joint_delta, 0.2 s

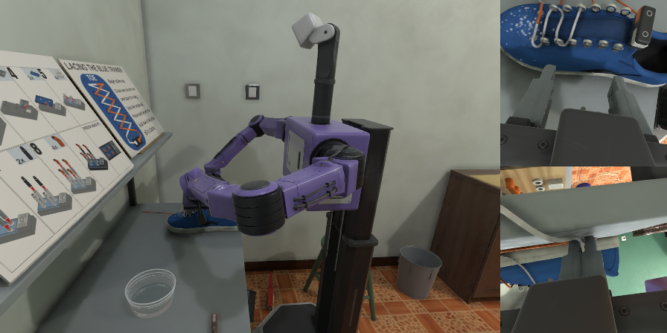R joints 91 72 50 98 -4 -69 80, 393 -246 19, -16 83 -53, -98 -20 -1, 4. L joints 87 40 80 107 -64 -52 -17, 459 -13 106, 0 -62 -79, -100 0 0, 60. Torso joints 739. Base. Camera 379 862 567, -11 -94 -31, -99 10 2

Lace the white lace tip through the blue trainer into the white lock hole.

R502500499503494505502496 L500500500500500500500500 B500500500
